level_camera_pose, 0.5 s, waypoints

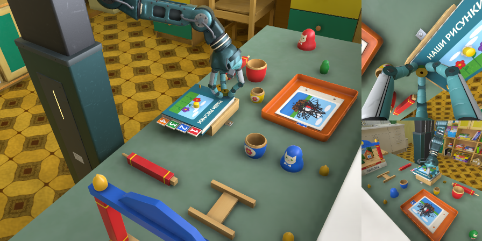R 98 595 873, 0 100 0, -89 0 45, 21, tips 0 -19 152, 16 9 152, -17 10 152. Base. Camera 670, -5 63 78, 100 7 0
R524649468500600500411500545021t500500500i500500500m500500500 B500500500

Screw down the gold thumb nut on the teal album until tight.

R524649468499600500481500598005t500513494i485491491m517490490
